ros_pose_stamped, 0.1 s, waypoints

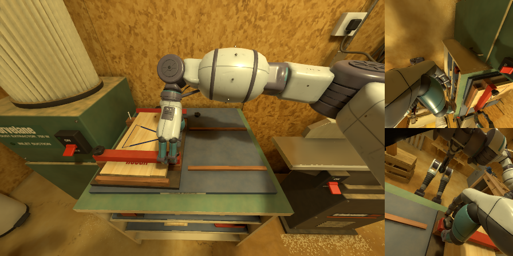R 547 60 910, 0 0 -100, -98 22 0, 48, tips 21 24 153, 30 91 154, 6 92 154. L 297 474 912, 51 -86 0, 0 0 100, 45, tips 21 -25 153, 30 -90 154, 6 -90 155. Base. Head 0 40. Camera 258 0 1255, 77 0 -64, 0 -100 0
right_pose: {position: {x: 0.5469, y: 0.0596, z: 0.9099}, orientation: {x: -0.626, y: 0.780, z: 0.000, w: 0.001}}
right_gripper: {position: 0.0476}
right_thumb: {thumb_x: 0.0211, thumb_y: 0.0238, thumb_z: 0.1527}
right_index: {index_x: 0.0298, index_y: 0.0915, index_z: 0.1544}
right_middle: {middle_x: 0.0055, middle_y: 0.0921, middle_z: 0.1540}
left_pose: {position: {x: 0.2966, y: 0.4735, z: 0.9122}, orientation: {x: 0.682, y: 0.186, z: 0.188, w: 0.681}}
left_gripper: {position: 0.0452}
left_thumb: {thumb_x: 0.0215, thumb_y: -0.0248, thumb_z: 0.1527}
left_index: {index_x: 0.0300, index_y: -0.0904, index_z: 0.1544}
left_middle: {middle_x: 0.0062, middle_y: -0.0905, middle_z: 0.1549}
base: {forward: 0.0000, left: 0.0000, turn_left: 0.000}
head: {pan: -0.001, tilt: 0.699}

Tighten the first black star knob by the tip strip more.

right_pose: {position: {x: 0.5469, y: 0.0595, z: 0.9100}, orientation: {x: -0.620, y: 0.784, z: -0.001, w: 0.001}}
right_gripper: {position: 0.0362}
right_thumb: {thumb_x: 0.0211, thumb_y: 0.0277, thumb_z: 0.1527}
right_index: {index_x: 0.0298, index_y: 0.0846, index_z: 0.1544}
right_middle: {middle_x: 0.0056, middle_y: 0.0852, middle_z: 0.1540}
left_pose: {position: {x: 0.2957, y: 0.4739, z: 0.9125}, orientation: {x: 0.682, y: 0.185, z: 0.186, w: 0.683}}
left_gripper: {position: 0.0460}
left_index: {index_x: 0.0301, index_y: -0.0909, index_z: 0.1547}
left_middle: {middle_x: 0.0062, middle_y: -0.0908, middle_z: 0.1544}
base: {forward: 0.0000, left: -0.0002, turn_left: -0.001}
head: {pan: -0.002, tilt: 0.699}
